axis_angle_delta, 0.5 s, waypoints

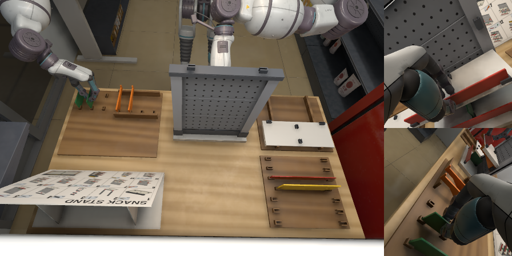R 570 -484 922, 26 4 -96, -1 100 3, 0, tips 22 48 153, 31 67 155, 6 68 154. L 587 22 1040, 18 1 -98, -98 -6 -18, 12, tips 21 -42 153, 30 -74 154, 5 -74 154. Base. Camera 1081 -80 1639, -46 3 -89, -1 100 4

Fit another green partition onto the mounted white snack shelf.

right position: 0.6 4.6 7.2; rotation: -0.20 0.30 0.93 0.1; thumb: 0.2 1.7 -0.6; index: -0.1 -1.2 -0.4; middle: 0.1 -0.4 -0.1
left position: 0.3 3.1 5.7; gripper: 1.2; thumb: 0.0 0.0 0.0; index: 0.0 0.1 0.0; middle: 0.0 0.0 0.0
base: 0.0 0.0 0.0
